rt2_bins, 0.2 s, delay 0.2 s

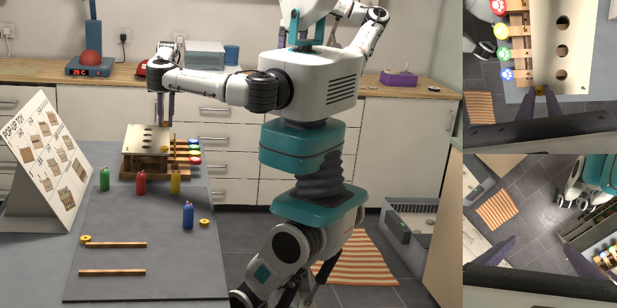R 346 -372 312, 0 0 -100, 0 100 0, 128. L 554 87 109, 0 0 -100, 62 78 0, 24. Base. Camera -763 1410 693, 57 -75 -35, -78 -63 7

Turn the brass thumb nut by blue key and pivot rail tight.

0 128 128 128 128 128 128 0 128 128 128 128 128 128 185 128 128 128
